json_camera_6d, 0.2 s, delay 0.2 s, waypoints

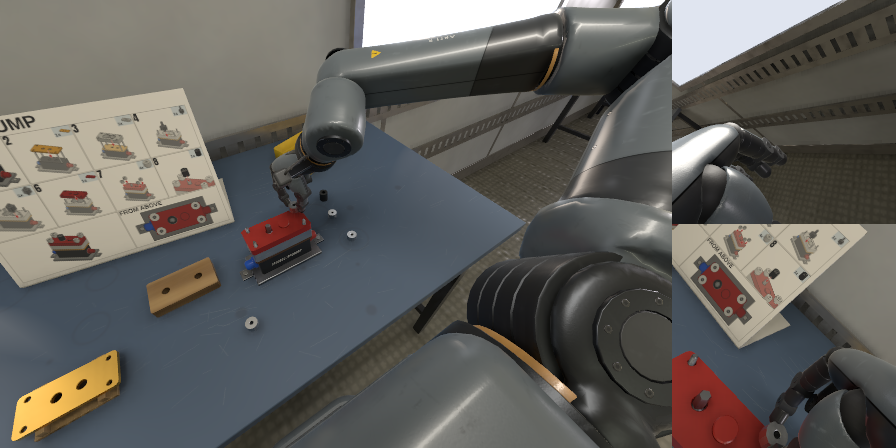R -82 -43 503, 1 67 74, -69 -53 49, 6, tips 16 31 123, 25 62 124, 6 45 64, -13 42 57. L -620 294 103, -1 67 74, 97 17 -15, 96, tips 17 13 122, 29 -106 123, 6 -107 125, -18 -107 121. Base. Camera 1285, 0 -67 -74
{"right": {"position": [-0.082, -0.043, 0.503], "rotation": [-0.724, 0.517, -0.457, -0.689, -0.529, 0.495], "gripper": 0.006, "thumb": [0.016, 0.031, 0.123], "index": [0.025, 0.062, 0.124], "middle": [0.006, 0.045, 0.064], "ring": [-0.013, 0.042, 0.057]}, "left": {"position": [-0.620, 0.294, 0.103], "rotation": [0.226, -0.722, 0.654, 0.974, 0.174, -0.145], "gripper": 0.096, "thumb": [0.017, 0.013, 0.122], "index": [0.029, -0.106, 0.123], "middle": [0.006, -0.107, 0.125], "ring": [-0.018, -0.107, 0.121]}, "base": [0.000, 0.000, 0.000]}

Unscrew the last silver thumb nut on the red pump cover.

{"right": {"position": [-0.082, -0.044, 0.503], "rotation": [-0.691, 0.535, -0.486, -0.723, -0.511, 0.464], "gripper": 0.014, "thumb": [0.015, 0.026, 0.123], "index": [0.025, 0.067, 0.124], "middle": [0.006, 0.045, 0.064], "ring": [-0.013, 0.041, 0.058]}, "left": {"position": [-0.620, 0.295, 0.103], "rotation": [0.226, -0.720, 0.656, 0.974, 0.174, -0.145], "gripper": 0.096, "thumb": [0.017, 0.013, 0.122], "index": [0.029, -0.106, 0.123], "middle": [0.006, -0.107, 0.125], "ring": [-0.018, -0.107, 0.121]}, "base": [0.000, 0.000, 0.001]}
